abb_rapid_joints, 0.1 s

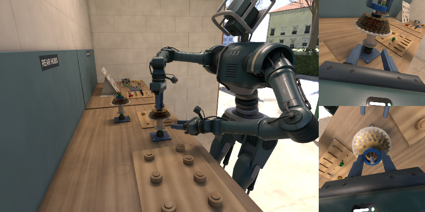R joints 97 16 -98 87 97 -84 -80, 472 -20 174, 0 1 -100, 50 86 1, 45. L joints 41 56 -89 121 -62 -23 -68, 405 56 88, 63 -75 -18, -77 -64 0, 52. Torso joints 466. Base. Camera 682 866 453, -22 -93 -30, -97 24 -2
T_ROB_R: MoveAbsJ [97.2,16.2,-97.9,87.2,97.3,-83.7,-79.7], vmax, fine, tool0;
T_ROB_R: g_MoveTo 45.5;
T_ROB_L: MoveAbsJ [41.0,56.3,-88.8,121.3,-61.5,-22.8,-68.4], vmax, fine, tool0;
T_ROB_L: g_MoveTo 52.2;
Set_torso [466.3];
Set_base [0.0,0.0,0.0];

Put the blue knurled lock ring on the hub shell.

T_ROB_R: MoveAbsJ [96.9,16.2,-98.1,87.1,97.0,-83.5,-79.7], vmax, fine, tool0;
T_ROB_R: g_MoveTo 36.1;
T_ROB_L: MoveAbsJ [41.9,54.7,-89.1,120.1,-59.8,-23.0,-69.4], vmax, fine, tool0;
